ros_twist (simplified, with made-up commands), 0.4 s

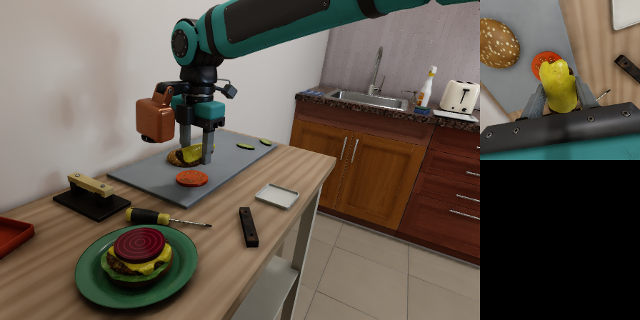R 627 -265 87, 0 0 -100, -96 26 0, 49. Camera 361 264 331, 27 -88 -39, -94 -33 9

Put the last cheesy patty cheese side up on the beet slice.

twist: {linear: {x: -0.037, y: 0.236, z: 0.006}, angular: {x: 0.00, y: 0.00, z: 0.00}}
gripper: {position: 0.048}
